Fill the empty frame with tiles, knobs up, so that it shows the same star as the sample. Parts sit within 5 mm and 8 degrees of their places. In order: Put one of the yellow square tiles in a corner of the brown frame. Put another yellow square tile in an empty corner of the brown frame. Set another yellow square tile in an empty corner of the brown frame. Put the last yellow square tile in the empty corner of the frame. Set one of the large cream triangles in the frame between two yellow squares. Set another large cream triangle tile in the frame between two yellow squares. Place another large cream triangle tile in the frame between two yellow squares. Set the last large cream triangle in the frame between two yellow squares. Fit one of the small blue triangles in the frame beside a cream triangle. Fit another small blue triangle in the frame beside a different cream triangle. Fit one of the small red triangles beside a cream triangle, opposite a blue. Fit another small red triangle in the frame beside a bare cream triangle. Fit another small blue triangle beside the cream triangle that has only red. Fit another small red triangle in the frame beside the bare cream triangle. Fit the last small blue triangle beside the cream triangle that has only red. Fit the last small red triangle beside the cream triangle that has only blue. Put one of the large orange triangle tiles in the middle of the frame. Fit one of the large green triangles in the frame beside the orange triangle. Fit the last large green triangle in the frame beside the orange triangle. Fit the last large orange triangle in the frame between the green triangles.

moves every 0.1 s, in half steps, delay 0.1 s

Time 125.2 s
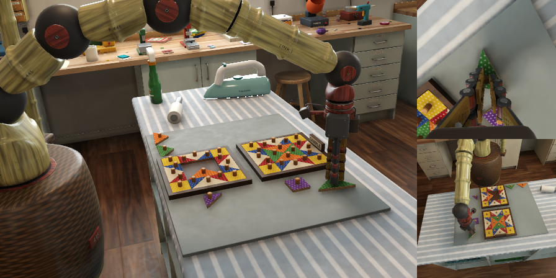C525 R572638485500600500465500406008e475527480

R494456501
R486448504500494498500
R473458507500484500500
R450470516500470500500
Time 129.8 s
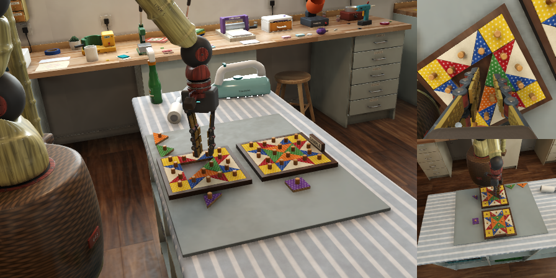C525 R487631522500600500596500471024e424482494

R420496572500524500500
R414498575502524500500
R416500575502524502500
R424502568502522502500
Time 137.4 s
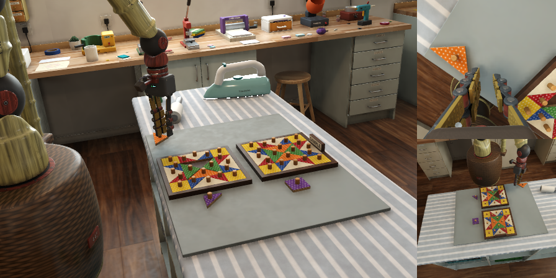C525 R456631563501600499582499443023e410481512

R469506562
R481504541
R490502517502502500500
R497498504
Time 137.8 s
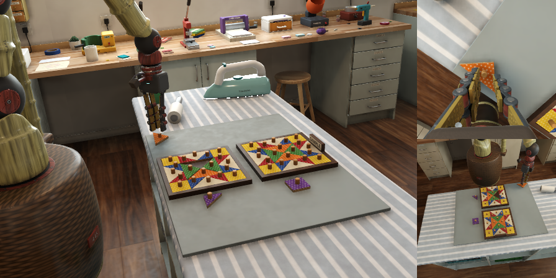C525 R450632575500600500582500443023e408483520

hold
hold
R498508500
R498520502
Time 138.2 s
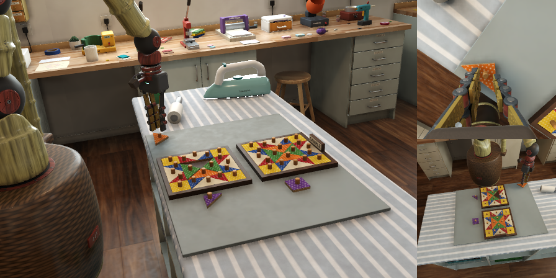C525 R450633576500600500581500442023e408484520

R498524500
R498520498500500500477
R498510498
R498504498
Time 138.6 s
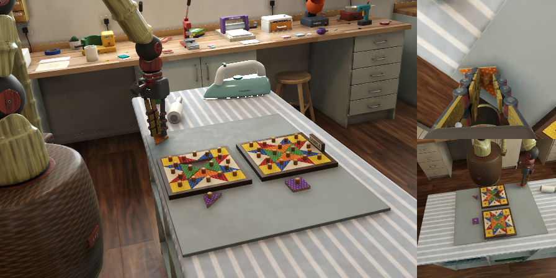C525 R450638576500600500581500442023e410486523

hold
hold
hold
hold
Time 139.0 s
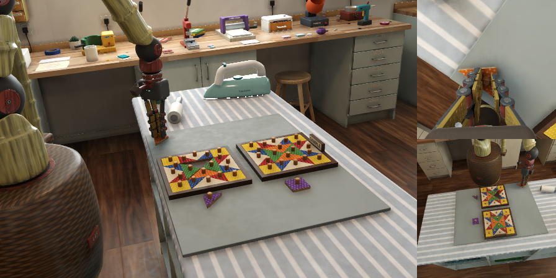C525 R450639576500600500581500442012e410487523

hold
hold
R498476498
R500458496
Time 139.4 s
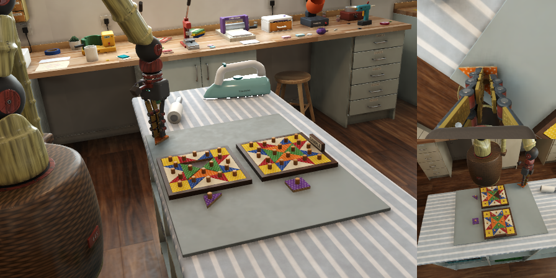C525 R450638576500600500581500442009e410487523

R503452490500506500500
R509458477500516500500
R521470461500530500500
R531482444500544500500
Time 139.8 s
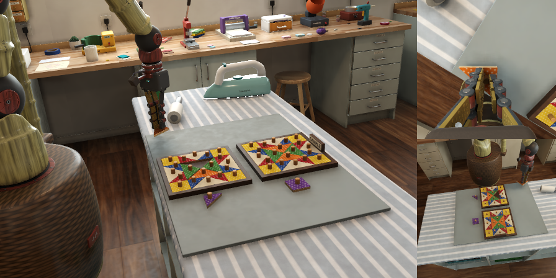C525 R452629573500600501576500435009e408482518

R540492427500556500500
R547494420500562500500
R548496416498566500500
R548496416498566498500
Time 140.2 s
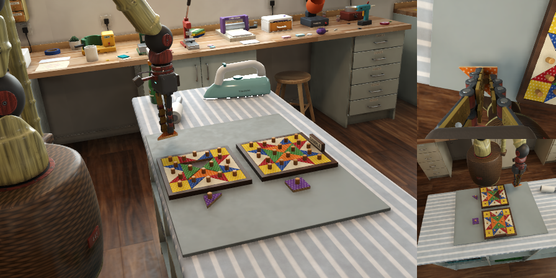C525 R462628557499600501542501409009e411480510

R546498418498566498500
R546498416498566498500
R548498416498566498500
R546500418498564498500
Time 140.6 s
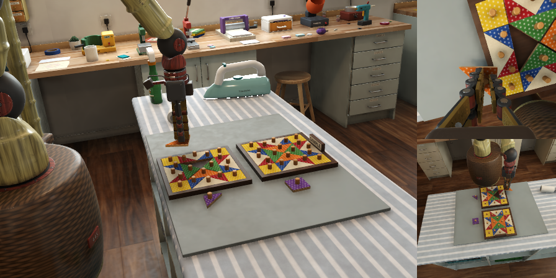C525 R473628539500600501493501400009e415479502

R541502425498558498500
R536506435498550498500
R526506452498536498500
R515506470498524500500
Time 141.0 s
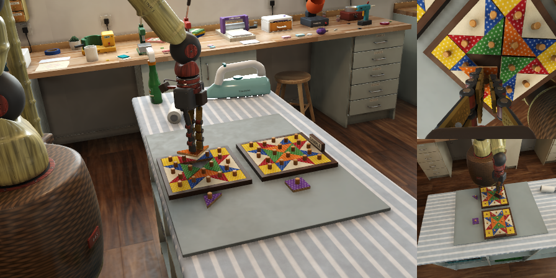C525 R482629523500600501453501412009e420480495

R504502485
R500498496500504498500
hold
R498496498
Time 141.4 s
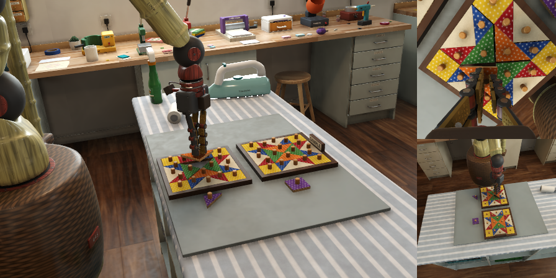C525 R484630521500600500446500416009e421480494

R500498498500498500500
R500500498500490500500
R498502498500484500500
R498508498500488500500
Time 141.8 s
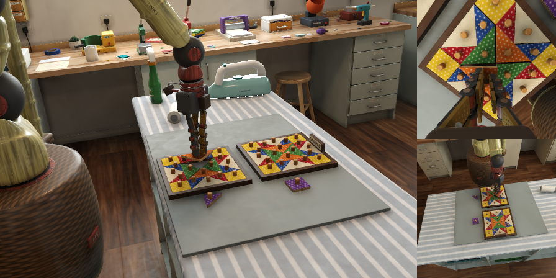C525 R484631521500600500450500413009e422480494

R498514498
R498518498
R498520498
R498516498
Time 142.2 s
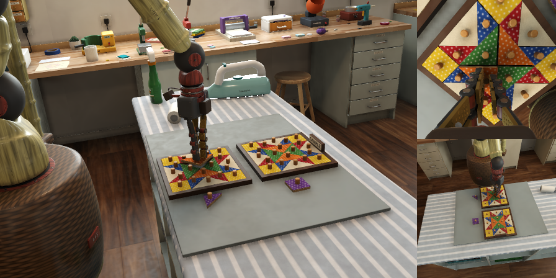C525 R484635521500600500453500412009e424482495

R498508498
R496502498
R496500498500500500514
hold
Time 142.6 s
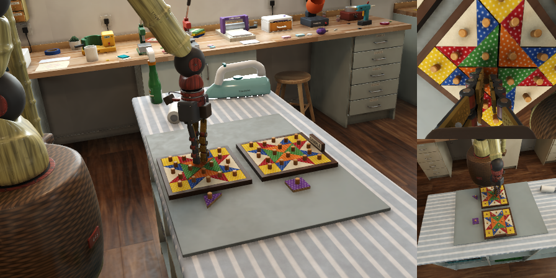C525 R484637521500600500453500412009e425484496

hold
hold
hold
hold
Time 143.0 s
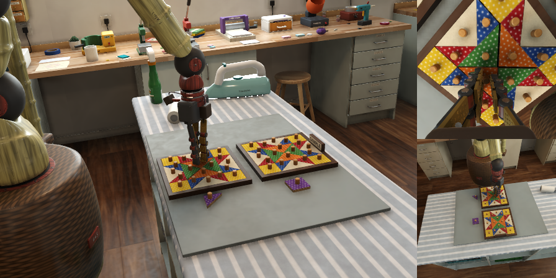C525 R484637521500600500453500412015e425484496

hold
hold
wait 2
R498478498
R498458498
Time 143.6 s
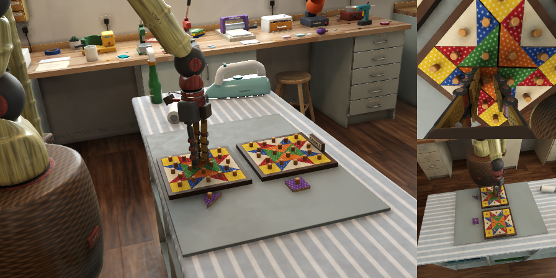C525 R484637521500600500453500412023e425484496

R494438497
R489426495500500500540
R481416492500500500540
R468416486500500500540
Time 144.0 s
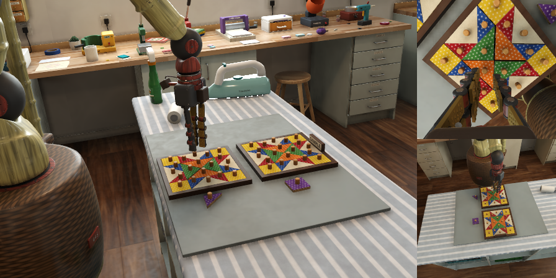C525 R482623520500600500453500412023e418478493

R460420485500500500540
R458428483500500502538
R466448486
R476470489
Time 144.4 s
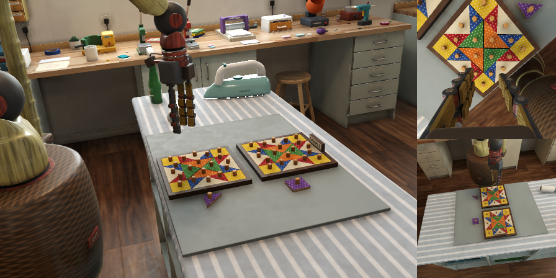C525 R474607517501600501454501411048e402469486

R487486495
hold
hold
hold
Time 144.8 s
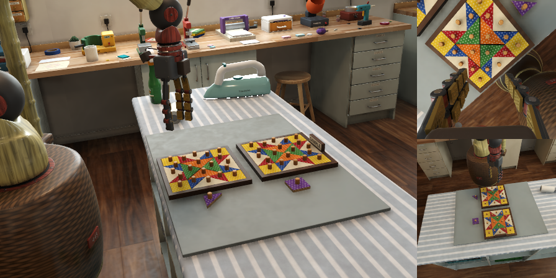C525 R472605516500600500454500411066e398468485

hold
hold
hold
hold
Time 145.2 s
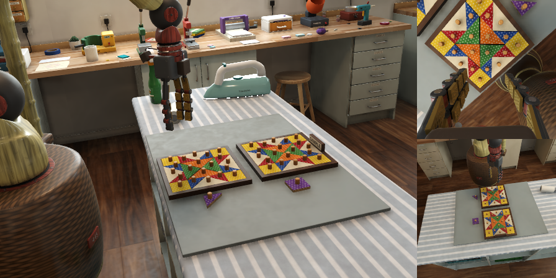C525 R472605516500600500454500411066e398468485

hold
hold
hold
hold
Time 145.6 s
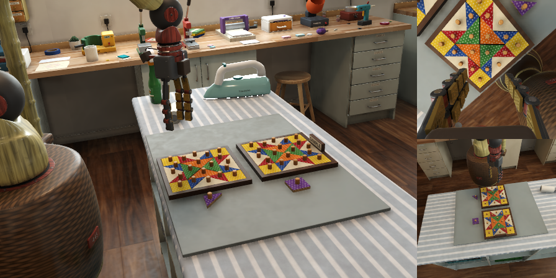C525 R472605516500600500454500411066e398468485

done
